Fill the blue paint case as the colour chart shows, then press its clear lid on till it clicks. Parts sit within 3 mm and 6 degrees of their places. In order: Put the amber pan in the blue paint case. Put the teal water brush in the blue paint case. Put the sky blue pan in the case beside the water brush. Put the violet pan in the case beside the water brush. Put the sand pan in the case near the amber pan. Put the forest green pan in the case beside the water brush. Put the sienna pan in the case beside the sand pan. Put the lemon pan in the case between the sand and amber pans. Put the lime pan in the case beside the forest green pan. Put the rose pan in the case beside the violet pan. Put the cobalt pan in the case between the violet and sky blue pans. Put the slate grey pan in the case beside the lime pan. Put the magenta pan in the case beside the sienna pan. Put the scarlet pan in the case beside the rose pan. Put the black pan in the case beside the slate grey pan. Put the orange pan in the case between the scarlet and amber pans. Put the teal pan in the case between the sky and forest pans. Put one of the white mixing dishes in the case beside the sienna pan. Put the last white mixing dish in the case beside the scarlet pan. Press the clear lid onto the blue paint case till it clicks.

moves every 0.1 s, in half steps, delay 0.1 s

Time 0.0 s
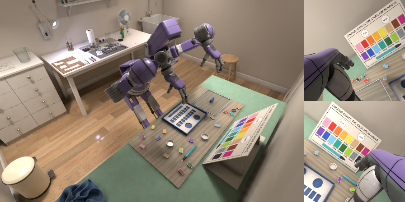C541 R531641426500600500576500434096t515488623i521606624m504606625r487607622e449630423 L587629478500600500424500565096t515512623i521394624m504394625r487393622e595612558

hold
R500494500 L500494500e503504492
R500480500e515502495 L498480502e508510481
R500464502e523498492 L498464502e507504475
R500452502500500500500e525486494 L500452500e503494472
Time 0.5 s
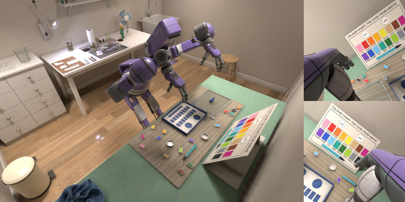C541 R531638426500600500576500435096t515488623i521606624m504606625r487607622e450630422 L586626478500600500425500566096t515512623i521394624m504394625r487393622e596613556

R498448500e520476498 L500448500500500498500e499486474
R498456500e512474499 L498456502e498482482
R500458500498500500500e510470501 L498458500e497480486
R500460500e506470503 L500460500500500500500e497478488
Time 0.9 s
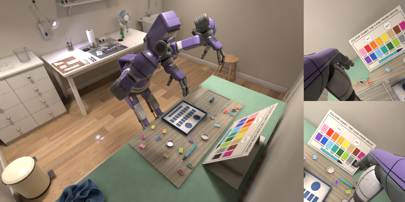C541 R530627426500600499576499434096t515488623i521606624m504606625r487607622e455626422 L586615479501600500424501566096t515512623i521394624m504394625r487393622e596610551

R500460500e506468503 L500460500e495478487
R502464500e506470503 L500464498e495480487
R502476500502500500500e500474504 L502478498e496480496
R502488498502500500500e500484502 L502490496500500502500e500486502
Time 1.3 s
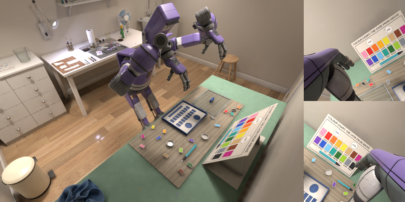C541 R530619426501600499576499435096t515488623i521606624m504606625r487607622e456619422 L586607478501600500424501566096t515512623i521394624m504394625r487393622e595605548

R500502498e504502500 L502502498
R500502498500500502500e504506498
R500500500e500498500
Re500498500 L500498500
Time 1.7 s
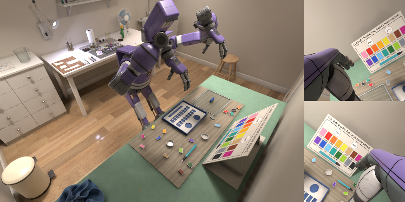C541 R531619425499600500575500434096t515488623i521606624m504606625r487607622e456618423 L587607478499600500424500565096t515512623i521394624m504394625r487393622e595604548

hold
hold
hold
B500499500
B500497500
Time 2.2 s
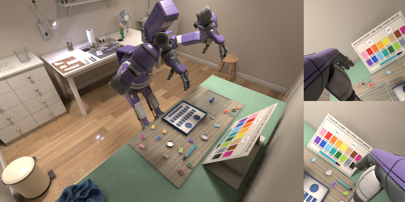C541 R531619426500600500575500434096t515488623i521606624m504606625r487607622e457617423 L587607478500600500424500565096t515512623i521394624m504394625r487393622e595603548

B500493500
B499489499
B499486499
B499483499
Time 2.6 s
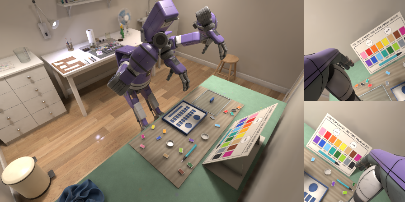C541 R529619424500600500575500434096t515488623i521606624m504606625r487607622e455617421 L585607476499600500424500566096t515512623i521394624m504394625r487393622e593603546

B499480499
R500500498 B499477498
B499474498
B499472498
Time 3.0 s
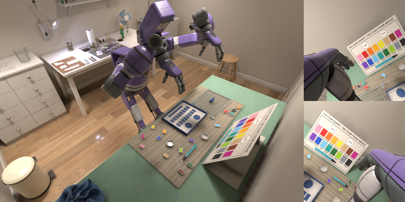C541 R522619418500600500575500434096t515488623i521606624m504606625r487607622e448617415 L579607470500600500425500566096t515512623i521394624m504394625r487393622e587603540

B498470498
B498467498
B498465498
B498464497
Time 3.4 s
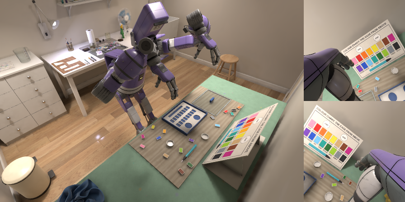C541 R513619408500600500575500434096t515488623i521606624m504606625r487607622e438617405 L569607460500600500425500566096t515512623i521394624m504394625r487393622e578603530

B498463497
B498462497
B498462498
B498461498
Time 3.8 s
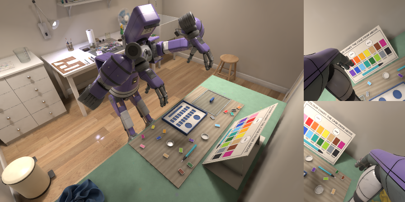C541 R500619396500600500574500433096t515488623i521606624m504606625r487607622e426617394 L557607447500600500426500567096t515512623i521394624m504394625r487393622e567603517

B498460497
B498461497
B498462497
B498463498
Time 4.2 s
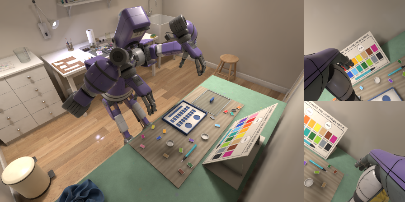C541 R487619383500600500574500432096t515488623i521606624m504606625r487607622e413617382 L544607434500600500426500568096t515512623i521394624m504394625r487393622e555603504

B498463498
B498464498
B498467497
B498469498
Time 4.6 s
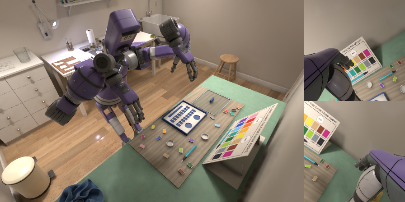C541 R475619372500600500573500432096t515488623i521606624m504606625r487607622e401617372 L532607422500600500427500568096t515512623i521394624m504394625r487393622e543603493

B499472498
B499474498
B499477498
B499480499
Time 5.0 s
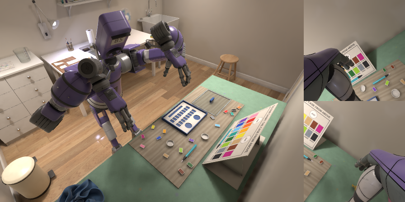C541 R465619363500600500573500431096t515488623i521606624m504606625r487607622e391617363 L523607413500600500427500569096t515512623i521394624m504394625r487393622e534603483

B499483499
B499486499
B499489499
B500492500
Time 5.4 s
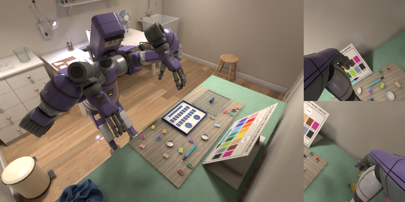C541 R459619357500600500573500431096t515488623i521606624m504606625r487607622e385617358 L517607407500600500427500569096t515512623i521394624m504394625r487393622e529603477

hold
hold
hold
hold
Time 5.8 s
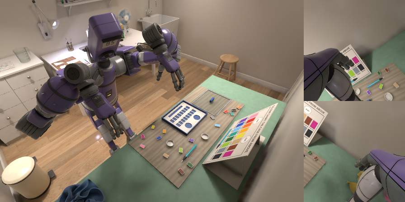C541 R457619356500600500573500431096t515488623i521606624m504606625r487607622e383617356 L516607406500600500427500569096t515512623i521394624m504394625r487393622e527603476

hold
hold
hold
hold
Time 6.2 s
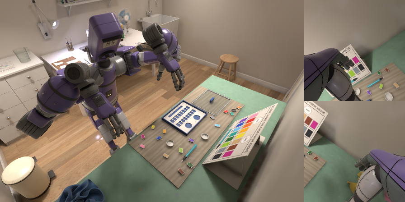C541 R457619356500600500572500431096t515488623i521606624m504606625r487607622e383617356 L516607406500600500427500569096t515512623i521394624m504394625r487393622e527603476

R500492502 L500492502
R498476502498500498500e502484502 L498474502498500498500e496480500
R496456502e501466506 L496456504e492464499
R498446504e503454510 L496444504e488456501
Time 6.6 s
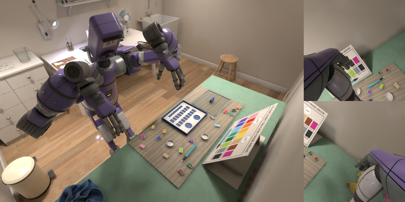C541 R457616356500600499572499431096t515488623i521606624m504606625r487607622e384616357 L516604406500600499427501569096t515512623i521394624m504394625r487393622e527602476

R500452502e499454510 L498450502500500500500e484462498
R500460498e493456513 L502460498e486468501
R502482496e487466513 L505484494502500502500e489480505
R504502496502500502500 L505502494502500502500e496496504
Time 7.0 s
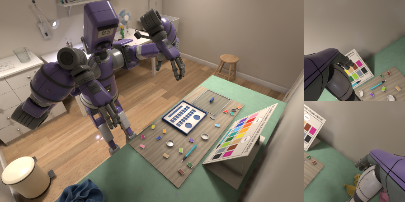C541 R457605357501600499572499431096t515488623i521606624m504606625r487607622e383606359 L515593407501600499427502569096t515512623i521394624m504394625r487393622e523593476

L504510496
R502504498
hold
L498496502500500500500
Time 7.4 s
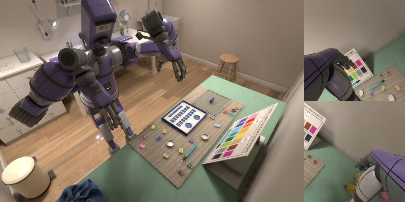C541 R458606356499600500572501431096t515488623i521606624m504606625r487607622e382604360 L516594406500600500427500569096t515512623i521394624m504394625r487393622e523593476

B500500498
B500500488
B500500472
B500500454
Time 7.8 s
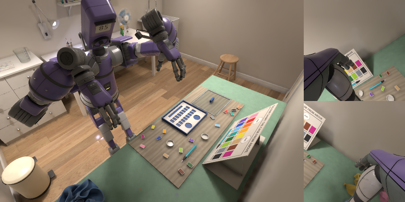C541 R456606356499600500572500430096t515488623i521606624m504606625r487607622e381604360 L515594405499600500428500570096t515512623i521394624m504394625r487393622e523593475

B500500443
B500500438
R500500500 B499500442
B499500454
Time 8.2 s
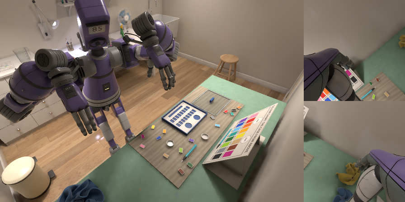C541 R436605350500600500560500420096t515488623i521606624m504606625r487607622e362604367 L502594389500600500440500580096t515512623i521394624m504394625r487393622e521592457

B500500470
B500500488
hold
hold
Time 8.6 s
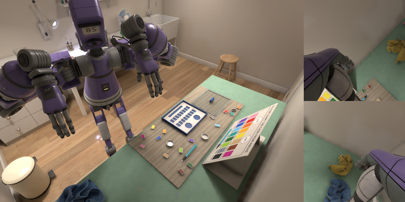C541 R423606349500600500551500414096t515488623i521606624m504606625r487607622e351604373 L492593381500600500448500586096t515512623i521394624m504394625r487393622e518592447

hold
hold
hold
hold
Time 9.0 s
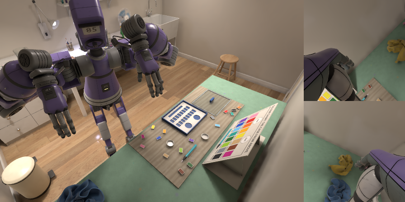C541 R423606349500600500552500414096t515488623i521606624m504606625r487607622e352604372 L493593382500600500448500586096t515512623i521394624m504394625r487393622e518592447

hold
Lm500502500
Li498500500m500519499r500511501
Li496500500m500544485r500542494
Li495500500m501556462r502564467
Lm502543456r503553447
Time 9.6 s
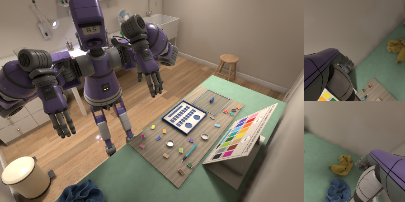C541 R423606349500600500552500414096t515488623i521606624m504606625r487607622e352604372 L493594382500600500448500586093t515512623i519394624m504414623r487408622e518592447

Li498500500m502519467
Lr501503475
Lm501502493r500500492
Li500501500m500501496r500499496
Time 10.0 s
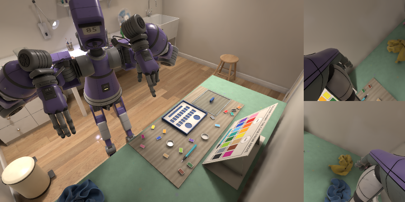C541 R423606349500600500552500414096t515488623i521606624m504606625r487607622e352604372 L493593382500600500448500585072t515512623i516395624m506456579r490460570e518592447

R494508501500502500500 L502510502500502500500t500494501i499506501m500500497r500500498
R484520502500506500500e471498511 L503526506500506500500t500489501i499511501e518506520
R468538503500510500500e448504521 L507550513500510500500t500488501i500514501e536510544
R449554505500512500500 L512574521500514500500t500487500i500514500e546516561
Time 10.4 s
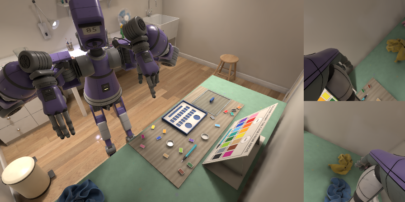C541 R422608349500600500550500413096t515488623i521606624m504606625r487607622e349604373 L493596382500600500450500587063t515507624i515401625m506456575r490460566e520593449

R431568507500514500500 L515592528500516500500t500487500i500513500e550534567
R421570508500514500500 L517594530500516502500t500487500i500512500e544548563
R415572508500514500500 L519596532500518502500t500493500i500506500
R413572507502514500500 L521598534502518500500t500495500i500504500
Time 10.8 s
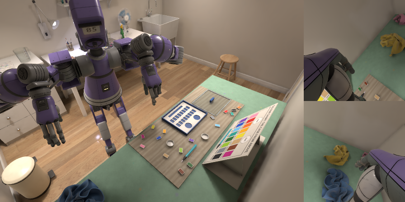C541 R408621350500600499541499409096t515488623i521606624m504606625r487607622e332609382 L496614387500600499460501592039t515491624i515418625m506456575r490460566e529600462

R415566508502514500500 L521590534500516500500t500497500
R411572507500514500500 L521596534500516500500t500497500
R413572509500514500500 L521596534500516500500i500504500
R415570510500514500500 L521594534502516500500t500490499i501512499m500500497r500500498
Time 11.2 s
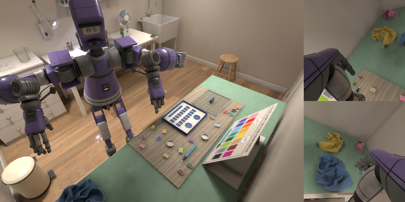C541 R389637352500600500531500405096t515488623i521606624m504606625r487607622e313608401 L500635395500600499472501596032t515486624i515422625m506456575r490460566e535613476

R413570507500514500500 L521596534502516500500t500498500i500503500m500500499r500500499
R415568508500514500500 L521594532500516500500t500501500i500497500r500500501
R421570508500514500500 L521594532500516500500m500500502r500500501
R429572507500516500500 L521596534500518500500m500500501
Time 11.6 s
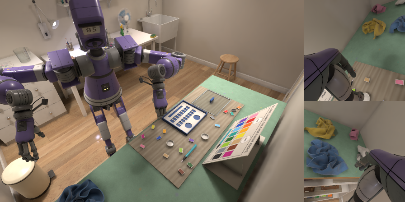C541 R370652353500600500521500402096t515488623i521606624m504606625r487607622e303602422 L505656402500600500484500599025t515482624i515427625m506456573r490460565e537622491

R445558505500514500500 L519594534500516500500t500501500i500498500
R462544502500510500500 L521598534500516500500
R482522502500506500500 L521592532500516502500
R492508501 L521592532500516500500
